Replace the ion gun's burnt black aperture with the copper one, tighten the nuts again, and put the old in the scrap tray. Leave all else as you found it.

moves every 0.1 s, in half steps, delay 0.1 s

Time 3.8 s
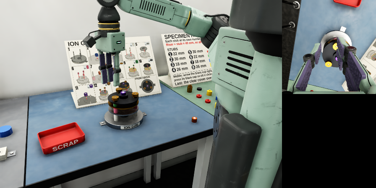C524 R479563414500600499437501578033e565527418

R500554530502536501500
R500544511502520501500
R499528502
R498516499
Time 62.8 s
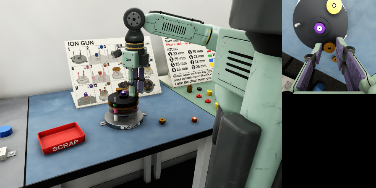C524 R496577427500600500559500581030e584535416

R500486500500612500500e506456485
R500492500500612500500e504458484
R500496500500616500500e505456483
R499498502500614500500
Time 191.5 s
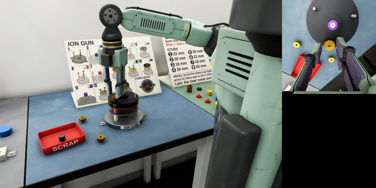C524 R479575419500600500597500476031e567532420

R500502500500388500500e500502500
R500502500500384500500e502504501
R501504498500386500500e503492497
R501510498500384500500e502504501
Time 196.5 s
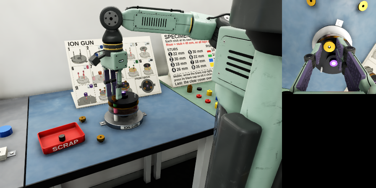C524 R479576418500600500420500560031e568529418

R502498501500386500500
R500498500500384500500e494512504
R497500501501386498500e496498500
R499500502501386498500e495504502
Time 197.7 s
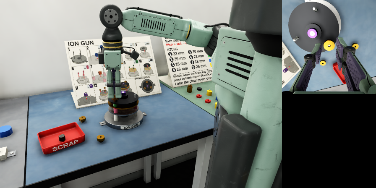C524 R479575419500600500528500404031e567532420

R500500500500386500500e501496498
R500500500500384500500e499508502
R500498500500386500500e500498500
R500500500500386500500e500500500
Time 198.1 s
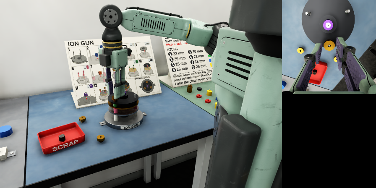C524 R479575419500600500590500456031e567532420

R501500498500386500500e499506502
R501502498500386500500e500500500
R500502500500384500500e500500500
R500504500500386500500e503494497
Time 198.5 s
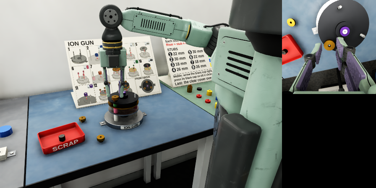C524 R479575419500600500593500537031e567533420

R500510500500386500500e502504501
R501514498500396500488e499522506
R501512498500430500500e498520506
Re499510502
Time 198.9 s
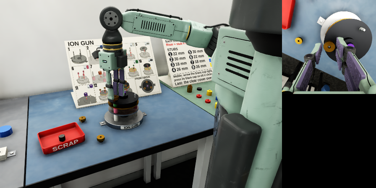C524 R479577418500600500546500589030e567534420

R500500500500496500500
hold
hold
R500498500500500500494
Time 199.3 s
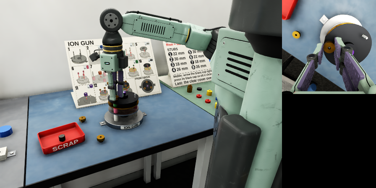C524 R479578418500600500535500594023e567536421

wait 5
R500496500
hold
hold
R500496500500546500500e502484496
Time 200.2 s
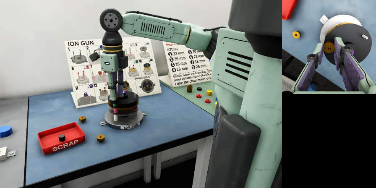C524 R479578418500600500535500594022e567536421

R500496500500592500500e506470492
R500496500500614500500
R500496500500612500500e507464488
R500496500500616500500
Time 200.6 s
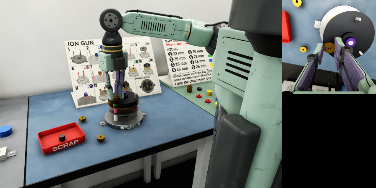C524 R479578419500600500589500545022e568529419

R500496500500614500500e504458484
R500496500500614500500e502474490
R500496500500612500500e499492497
R500496500500614500500
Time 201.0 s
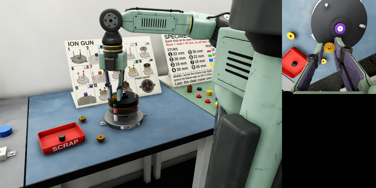C524 R479578419500600500594500465022e569525417

R500496500500614500500e500498500
R500496500500616500500e500502500
R500496500500616500500e498508504
R500498500500614500500
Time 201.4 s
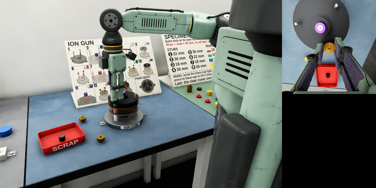C524 R479578419500600500536500407022e569525417

R501498498500612500500e500500500
R501498498500612500500
R501498498500612500500e499506502
R501498498500614500500
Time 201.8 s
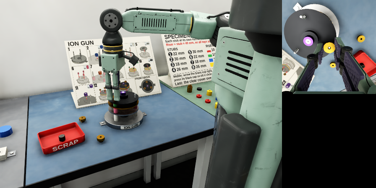C524 R479578419500600500456500410022e569524417

R501498498500616500500e497502501
R501498498500616500500e500500500
R501498498500614500500
R501498498500614500500e500500500
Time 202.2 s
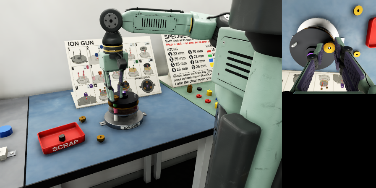C524 R479578419500600500404500472022e569523416

R501498498500616500500e499504502
R501498498500614500500e498510504
R499498497500614500500
R499498497500616500500e501494498
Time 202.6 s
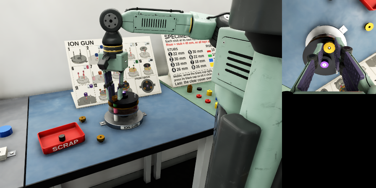C524 R479578419500600500410500543022e569524417

R499498497500608500510e503496499
R500498500500568500508
R500498500500528500500
hold
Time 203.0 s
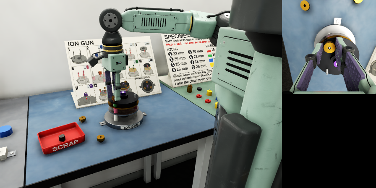C524 R479578418500600500453500588031e569523416

R500500500
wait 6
R500502500
hold
hold
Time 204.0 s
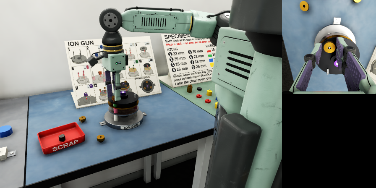C524 R479578418500600500453500588031e569523416

hold
R500492500500454500500
R499486502500408500500
R501488503500388500500e495534513
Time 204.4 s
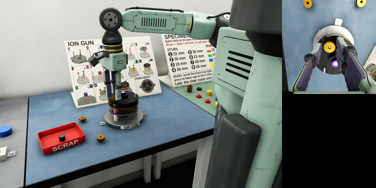C524 R479576418500600500427500568031e569527418

R502494501500386500500e495532511
R500496500500386500500
R500500500500386500500e496514505
R499500502500386500500e500498500
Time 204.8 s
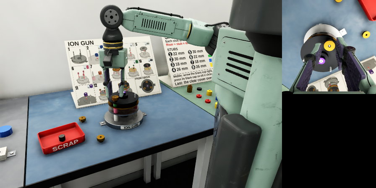C524 R479576419500600500400500492031e568533420

R500500500500386500500e499506502
R500500500500388500500e498498499
R499500502500386500500e498498499
R500498500500384500500e497502501
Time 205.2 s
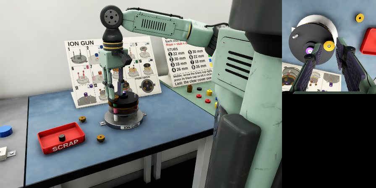C524 R479575419500600500438500421031e568532420

R498500499500384500500e497500501
R500502500500386500500e497502501
R500500500500386500500e501494498
R500500500500388500500e498498499
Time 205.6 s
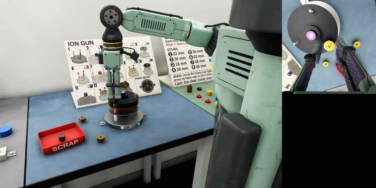C524 R479576419500600500517500402031e568533420

R500500500500386500500e497504501
R498500499500386500500e500498500
R498500499500386500500e499504502
R500500500500384500500e503490497
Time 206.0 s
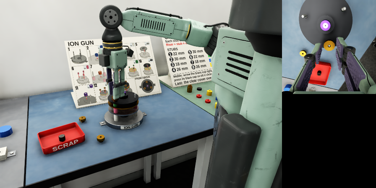C524 R479575419500600500584500447031e567533420

R500500500500384500500e503498499
R500498500502388501500e499506502
R499500497500384500500e502502501
R501504498500386500500e502504501
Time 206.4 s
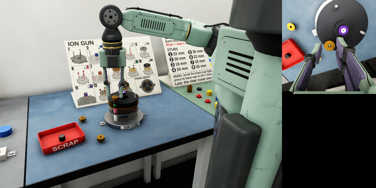C524 R479576418500600500596500527031e567532420

R502506501500386500500e503500499
R502510501500386500500e502506501
R500514500500394500482e498514504
R498510499500432500500
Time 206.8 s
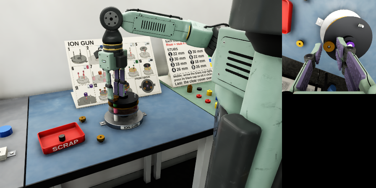C524 R479577419500600500546500589031e567534420

R500504500500472500500
hold
hold
hold
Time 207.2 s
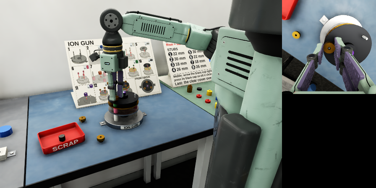C524 R479578419500600500535500594023e567535421

hold
R501500498500544500500e504484495
R501500498500588500500
R501500498498606499500e504470491
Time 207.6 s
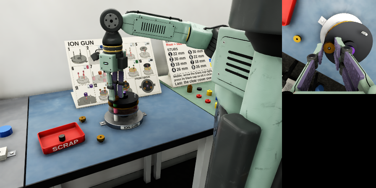C524 R479578419500600500561500579022e568533420

R501500498498608499500
R501500498500608500500e505464487
R501500498500608500500e506460485
R501500498500606500500
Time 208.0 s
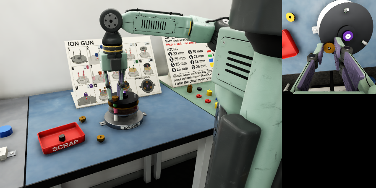C524 R479578419500600500599500513022e569526417

R500500500498608499500e501494498
R500500500498610499500
R500498500500610500500e498508504
R501498498500608500500
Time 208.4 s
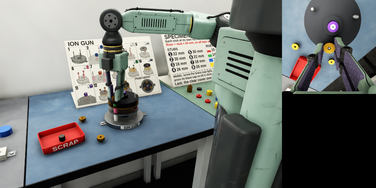C524 R479578419500600500579500439022e569525417

R500498500500608500500e500500500
R500498500500606500500e500500500
R500498500500606500500
R500498500500606500500e502504501
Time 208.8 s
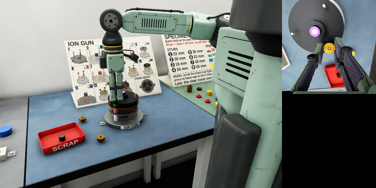C524 R479578419500600500514500401022e569524417

R500498500500608500500
R500498500500608500500e501508503
R500498500500604500500
R500498500500590500500
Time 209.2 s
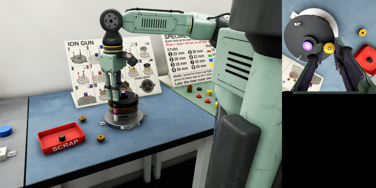C524 R479578419500600500440500420022e569525417

R500498500500576500500e503498499
R500498500500566500500e500510504
R500498500500564500500
R502498501502564501500
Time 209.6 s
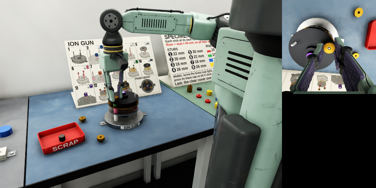C524 R479578419500600500408500461022e569524417

R502498501502564501500e503498499
R502498501500566500500e500512504
R502498501500566500500
R502498501500566500500
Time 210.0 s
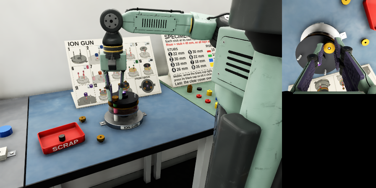C524 R479578418500600500400500506022e569525417

R502498501500564500500e501508503
R500500500500490500500e497502501
hold
hold
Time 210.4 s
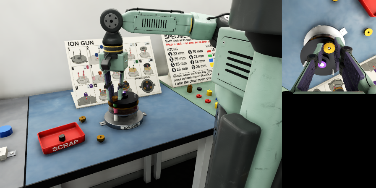C524 R479578418500600500401500514022e569524417

hold
hold
R502500501500516500500
R502500501500534500500e499504502
R502500501501544498500e499516506
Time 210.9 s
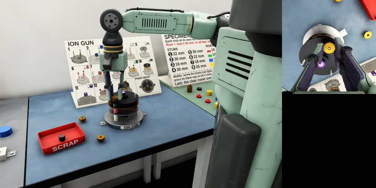C524 R479578418500600500402500521022e569524417

R500500500501544498500
R502500501500530500500
R502500501
hold
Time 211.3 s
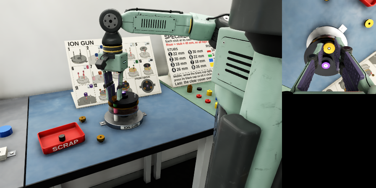C524 R479578418500600500410500544022e569525417

hold
R502500501500502500510
R502500501500502500508
hold
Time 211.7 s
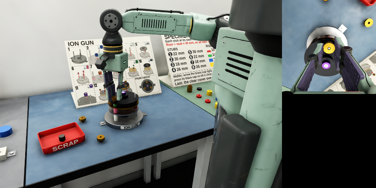C524 R479578419500600500410500545026e569525417

hold
R500498500
R500494500
R500488500
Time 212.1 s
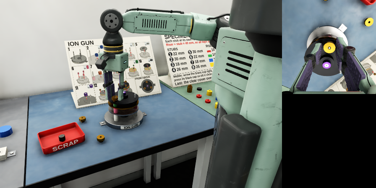C524 R479578419500600500411500545030e569525417

R500482500
R499480497500492500503
R498480495500478500500
R493482482501456498500
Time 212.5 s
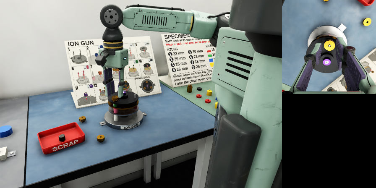C524 R479574418500600500409500541033e569524417

R483488458501428498500
R475494437500406500500e467516512
R470500427500394500500e460520513
R471508425500388500500e453528515
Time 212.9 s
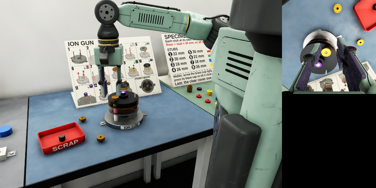C524 R475572409500600500401500487033e562528419

R472520432500386500500e452540516
R480536446498388499500e466522509
R484548461498388499500e475520507
R489560474500386500500e483540510
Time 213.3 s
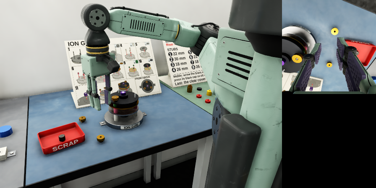C524 R470577395500600500443500418033e554533422

R495572487500390500500e490560513
R498572495500402500500
R499556497500426500500
R501542498500452500500
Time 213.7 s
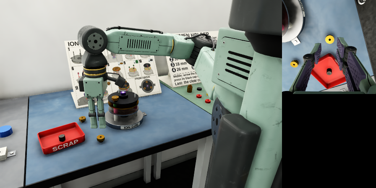C524 R469592393500600500514500401033e552545424

R500528500500478500500
R500520500
R500512500
R500506500
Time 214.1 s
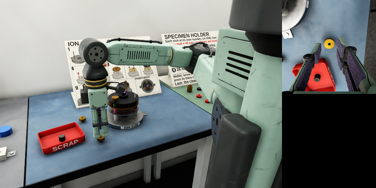C524 R469597392500600500529500404033e552549424

hold
hold
R500512500
R500522500
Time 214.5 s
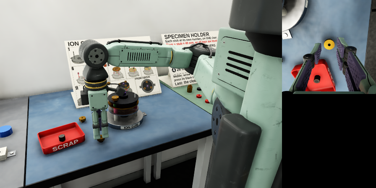C524 R469598392500600500529500404033e552549424

R500522500
R502512501
R502506501
hold
